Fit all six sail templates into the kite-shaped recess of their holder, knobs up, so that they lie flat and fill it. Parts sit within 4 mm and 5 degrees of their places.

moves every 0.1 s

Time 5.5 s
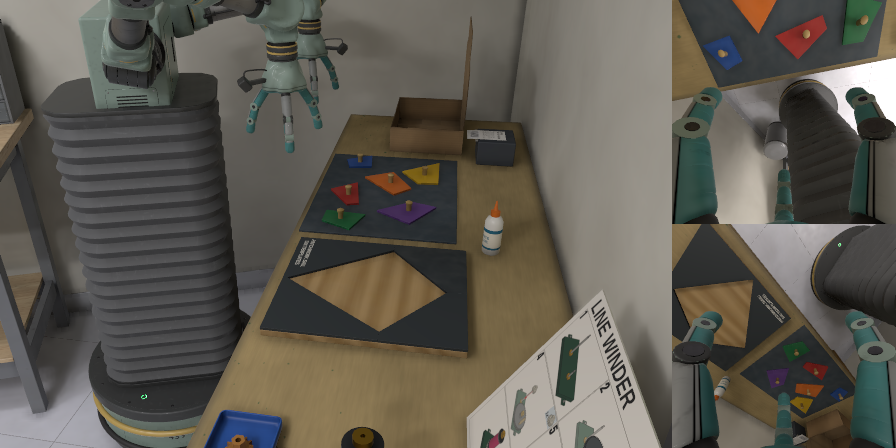C530 R473611541500600500485500599142t500418647i571541647m429541647e419530501 L483618639500600500515500401142t500582647i571459647m429459647e459567705

R498498501 L499499501
B501498497
B503494489
B506489478
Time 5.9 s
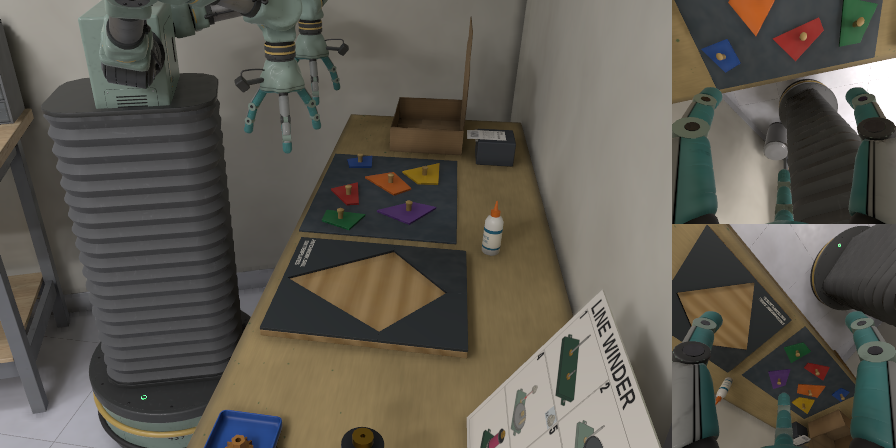C530 R471610539500600500487500599142t500418647i571541647m429541647e418530500 L484617636500600500513500401142t500582647i571459647m429459647e460567702

R500500498 L499499498 B508483467
B511477457
B513472448
B515468439
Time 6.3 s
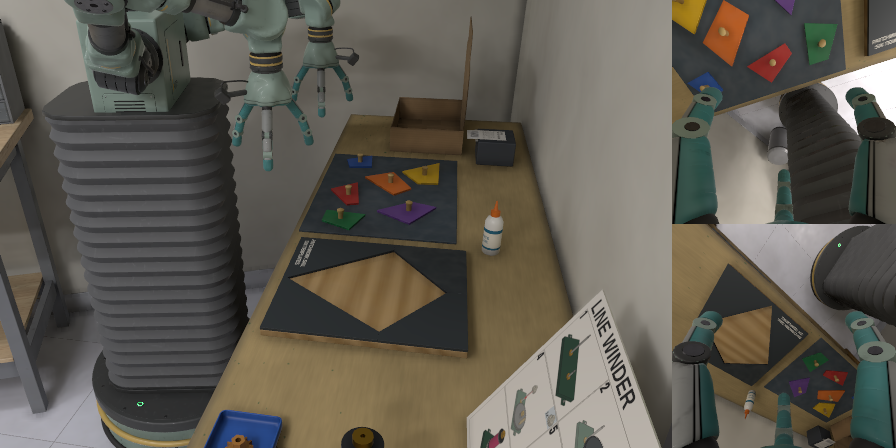C530 R466611516500600500501500600142t500418647i571541647m429541647e408530486 L491618610500600500499500400142t500582647i571459647m429459647e475567682

B516464432
B517461427
B518459423
R498499500 B518457420
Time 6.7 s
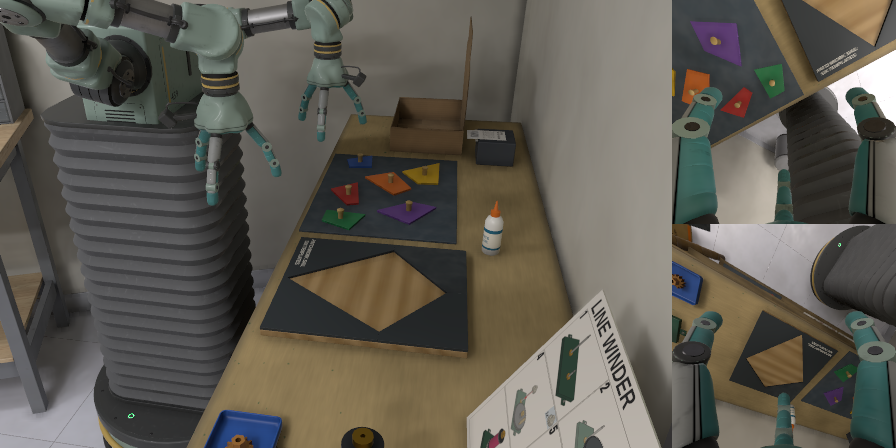C530 R449611482500600500522500597142t500418647i571541647m429541647e387530466 L494618568500600500478500403142t500582647i571459647m429459647e494566644

B518457419
B518457420
B518458422
B517461426
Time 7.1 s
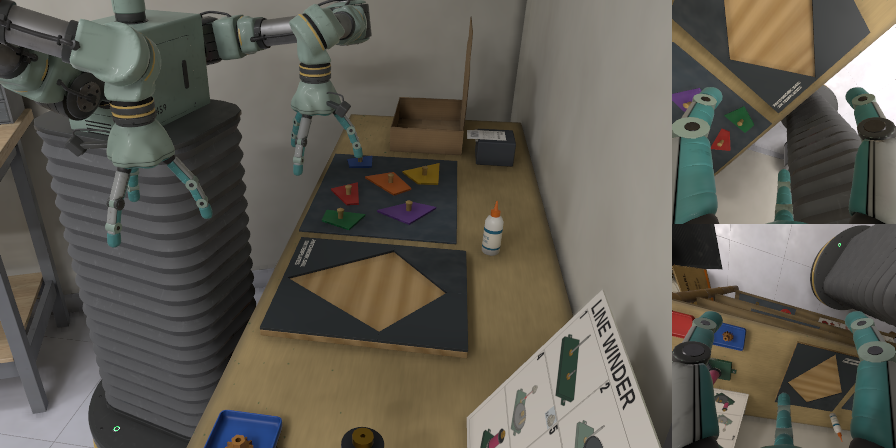C530 R423611449500600501545500590142t500418647i571541647m429541647e359530449 L487618523500600500455500410142t500582647i571459647m429459647e505566597

B516464431
B515467438
B513471446
B511477455
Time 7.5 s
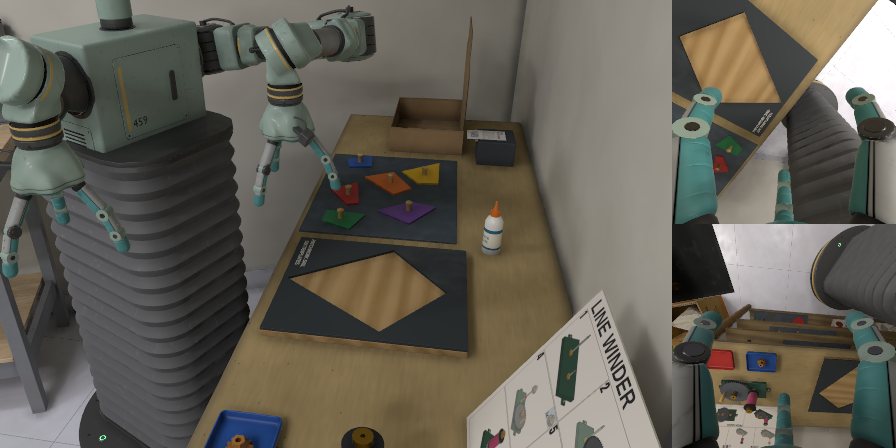C530 R400611430500600500560500580142t500418647i571541647m429541647e335530441 L476618492500600500440500420142t500582647i571459647m429459647e506566559

B509482465
B506487476
B503493487
hold
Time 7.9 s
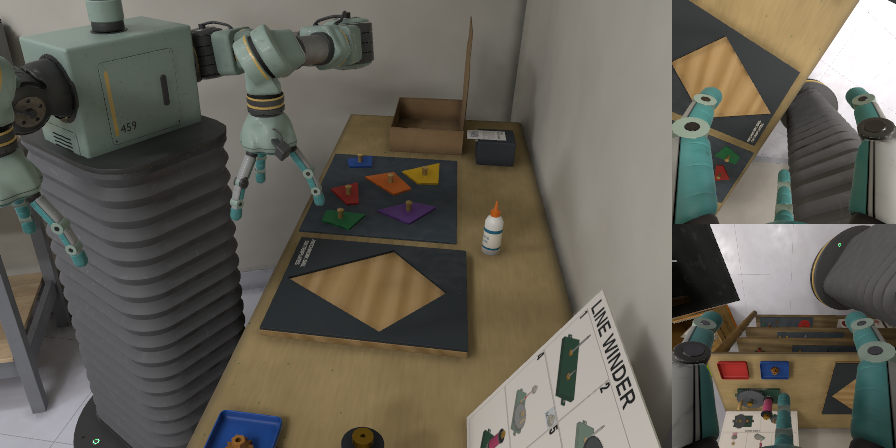C530 R390611425500600500565499576142t500418647i571541647m429541647e325529439 L470618481500600500435500424142t500582647i571459647m429459647e504567544

hold
hold
hold
hold
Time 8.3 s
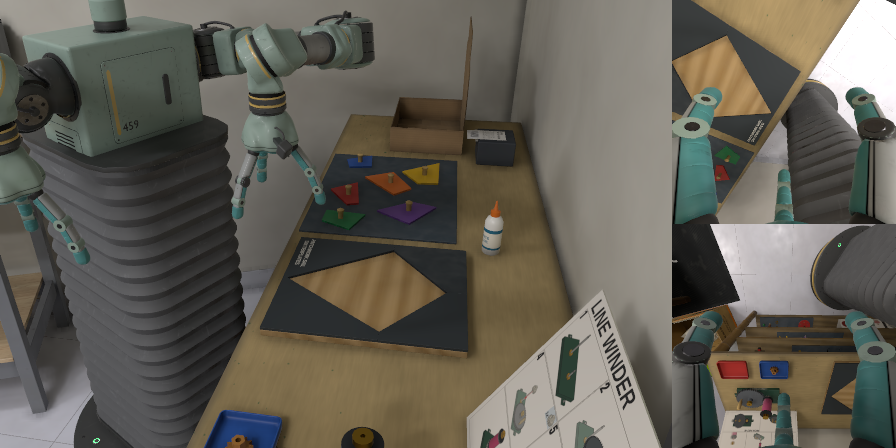C530 R391611425500600500564500576142t500418647i571541647m429541647e325530439 L471618482500600500436500423142t500582647i571459647m429459647e504567543

hold
hold
hold
hold
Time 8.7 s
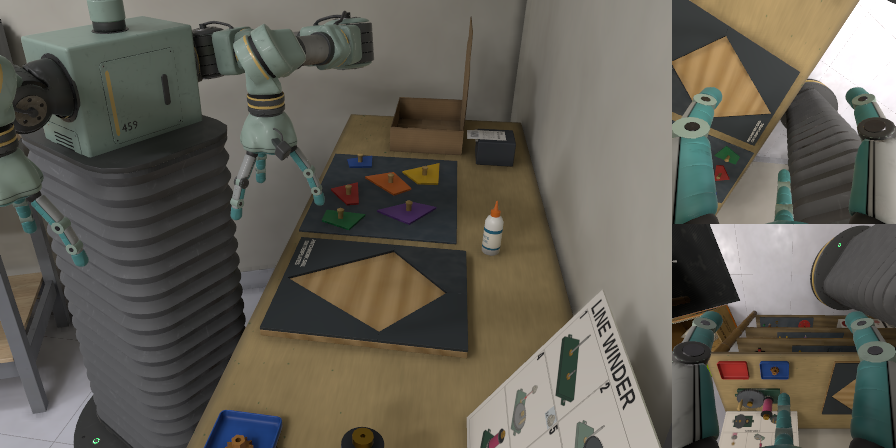C530 R391611425500600500564500576142t500418647i571541647m429541647e325530439 L470618482500600500436500423142t500582647i571459647m429459647e504567543

L502501509t500492500i493504500m507504500
L504503517t500488500i489506500m511506500
R499499501 L508507531t500489500i490506500m510506500
L511511545t500491500i491505500m509505500
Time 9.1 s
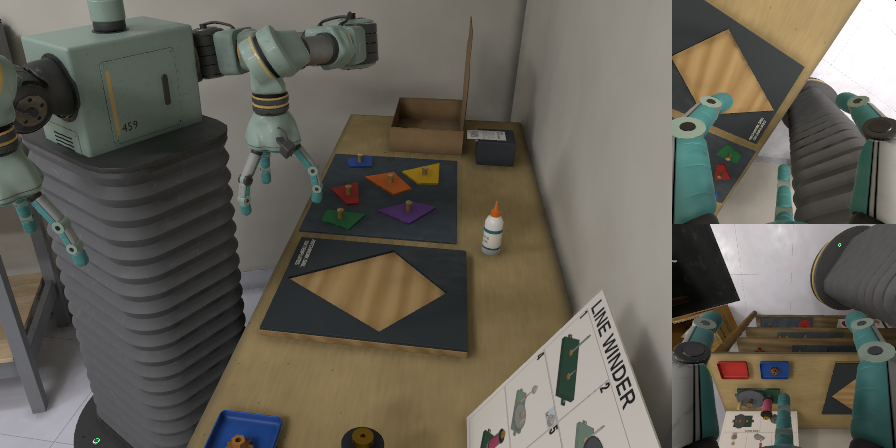C530 R391611425500600500564500576142t500418647i571541647m429541647e325530439 L472619488500600500436500423123t500570647i560465647m440465647e506568547

L515515559500499500500t500494500i490506500m510506500
L517517568t500495500i490506500m510506500
L519519572t500495500i491505500m509505500
L519520573t500493500i490506500m510506500e518519570
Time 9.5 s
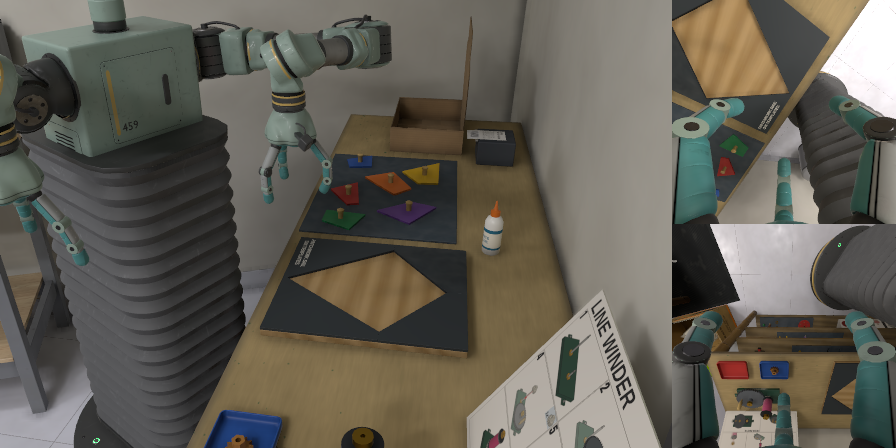C530 R391611425500600500564500577142t500418647i571541647m429541647e325530439 L478626510500600499436500423102t500563647i549471647m451471647e515572567

L519521573500499500500t500492500i490506500m510506500
L519521573t500492500i490506500m510506500
L519521573t500492500i490506500m510506500
L519522573501499500500t500492500i496502500m504502500
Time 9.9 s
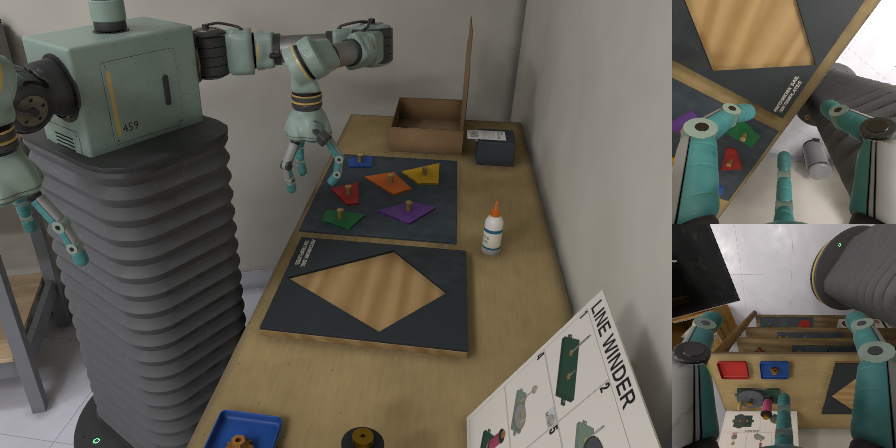C530 R391611425500600500564500576142t500418647i571541647m429541647e325530439 L485633535500600499437499422077t500553647i538478647m462478647e518578594

L518524573t500491500i495503500m505503500
L518524572t500490500
L518525572t500500499
L518526571500499500500t500491498i485508496m515508496
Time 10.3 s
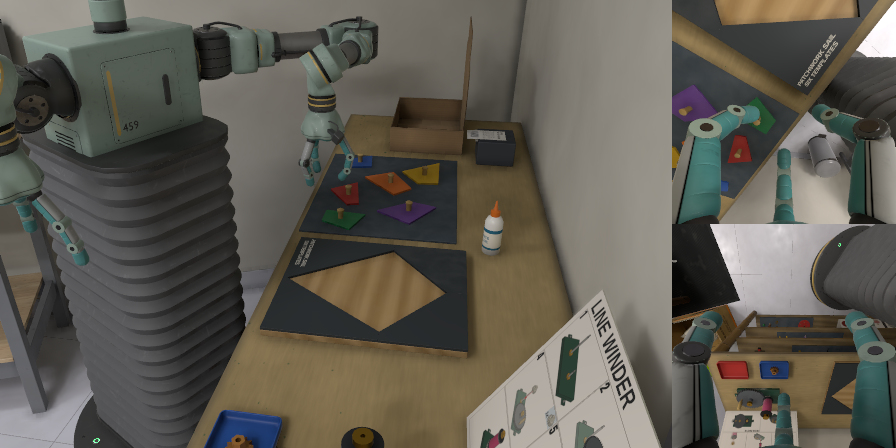C530 R391611425500600500564500576142t500418647i571541647m429541647e325530439 L492642560500600499438500422067t500546647i534480647m466480647e512582624

L518527571t500496500i499501500m501501500
L518528570m499499500
L518529570501499500500t500498500
L517531569t500498500
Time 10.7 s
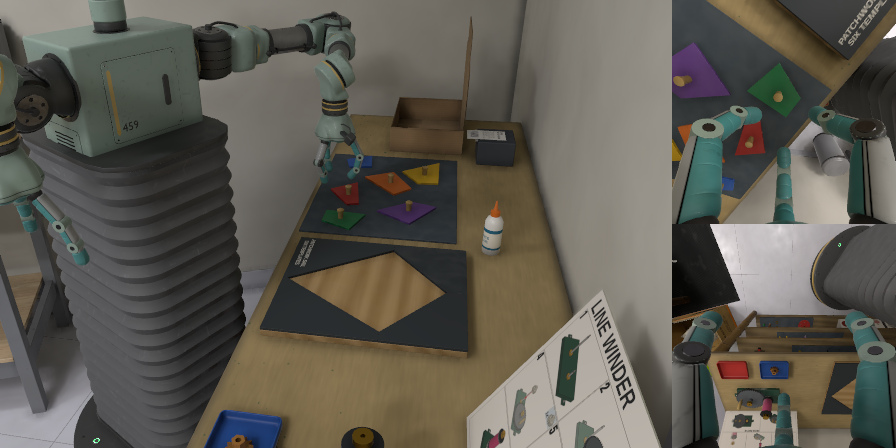C530 R391611425500600500564500576142t500418647i571541647m429541647e325530439 L499652584500600500438499421061t500540646i533481647m467481646e496584651

L517532567i501499500
L516533565
L515533560500499499500
L513531553
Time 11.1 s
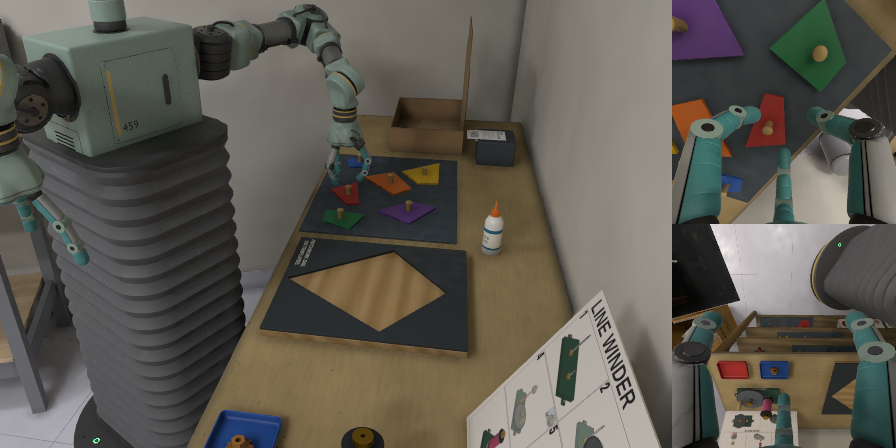C530 R391611425500600500564500576142t500418647i571541647m429541647e325530439 L504664605500600500439500421061t500538646i533481647m467481646e480581665

L510525540
L506517528
L503509515
hold
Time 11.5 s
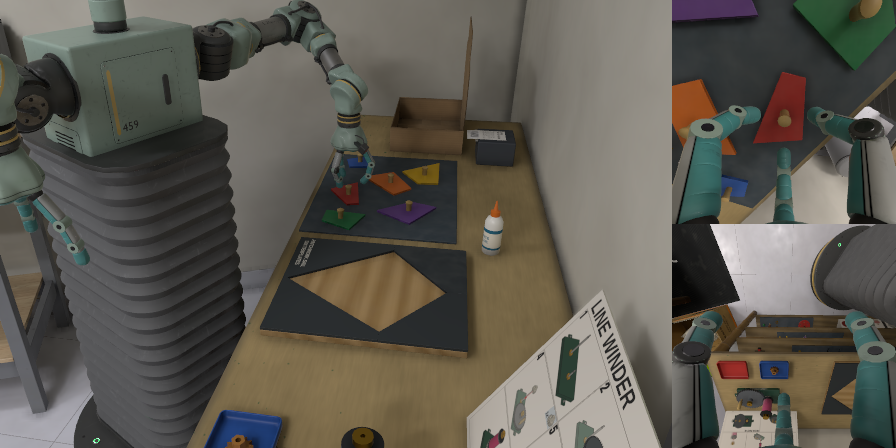C530 R391611425500600500564500576142t500418647i571541647m429541647e325530439 L507670615500600500439500421061t500538646i533481647m467481646e475579668

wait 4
L499498500
hold
L499497500
hold
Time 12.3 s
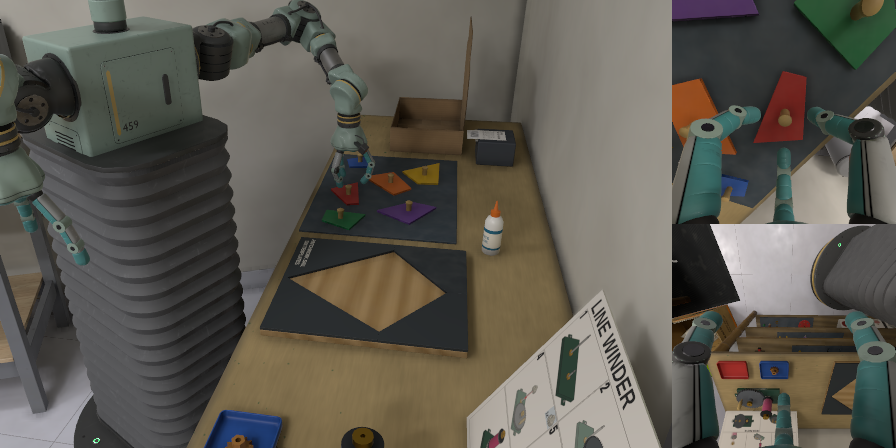C530 R391611425500600500564500576142t500418647i571541647m429541647e325530439 L507670615500600500439500421061t500538646i533481647m467481646e475579668

hold
L499499500
hold
L499500500t500496500i496502500m503502500
L499504500t500488500i489506500m510506500
L498509500i489506500m510506500
